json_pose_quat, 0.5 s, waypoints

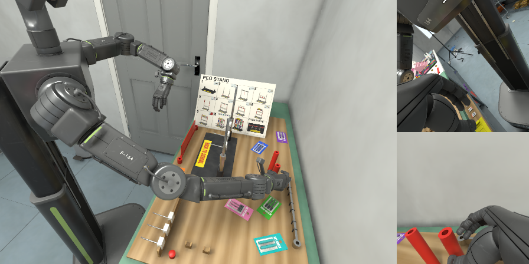R 718 -366 104, 55 67 -50, 77 -63 0, 32, tips 13 17 104, 20 61 105, 5 64 105, -8 34 55, -18 32 50. L 382 113 212, -6 -6 -100, 73 68 -9, 21, tips 12 -23 105, 20 -57 106, 5 -57 105, -8 -34 55, -18 -33 50. Base. Camera 185 -714 706, 36 71 -60, 91 -42 4
{"right": {"position": [0.718, -0.366, 0.104], "rotation": [0.215, -0.783, -0.371, -0.451], "gripper": 0.032, "thumb": [0.013, 0.017, 0.104], "index": [0.020, 0.061, 0.105], "middle": [0.005, 0.064, 0.105], "ring": [-0.008, 0.034, 0.055], "little": [-0.018, 0.032, 0.050]}, "left": {"position": [0.382, 0.113, 0.212], "rotation": [0.016, -0.398, -0.916, 0.042], "gripper": 0.021, "thumb": [0.012, -0.023, 0.105], "index": [0.020, -0.057, 0.106], "middle": [0.005, -0.057, 0.105], "ring": [-0.008, -0.034, 0.055], "little": [-0.018, -0.033, 0.050]}, "base": [0.000, 0.000, 0.000]}

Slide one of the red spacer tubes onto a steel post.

{"right": {"position": [0.725, -0.357, 0.097], "rotation": [0.214, -0.783, -0.370, -0.451], "thumb": [0.013, 0.018, 0.104], "index": [0.020, 0.061, 0.106], "middle": [0.005, 0.062, 0.105], "little": [-0.018, 0.033, 0.050]}, "left": {"position": [0.381, 0.113, 0.212], "rotation": [0.016, -0.402, -0.915, 0.040], "thumb": [0.012, -0.022, 0.105], "middle": [0.005, -0.056, 0.105], "little": [-0.018, -0.033, 0.049]}, "base": [0.000, 0.000, 0.001]}
